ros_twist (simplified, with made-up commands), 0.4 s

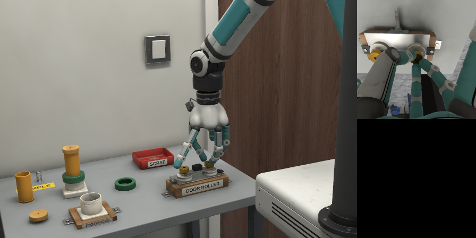R 489 159 81, 0 -1 -100, -75 -67 0, 12, tips 0 -14 147, 112 -37 129, 8 11 146, -9 12 147, -113 -37 129. Base. Camera -524 627 499, 90 -34 -27, -36 -93 -3

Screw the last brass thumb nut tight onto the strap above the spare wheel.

twist: {linear: {x: 0.001, y: 0.000, z: 0.016}, angular: {x: 0.00, y: 0.02, z: -0.25}}
gripper: {position: 0.016}
thumb: {thumb_x: 0.000, thumb_y: 0.000, thumb_z: 0.000}
index: {index_x: 0.000, index_y: 0.000, index_z: 0.000}
middle: {middle_x: -0.002, middle_y: -0.009, middle_z: -0.006}
ring: {ring_x: 0.000, ring_y: 0.000, ring_z: 0.000}
little: {little_x: 0.000, little_y: 0.000, little_z: 0.000}
cmd_vel: {linear: {x: 0.000, y: 0.000}, angular: {z: 0.000}}
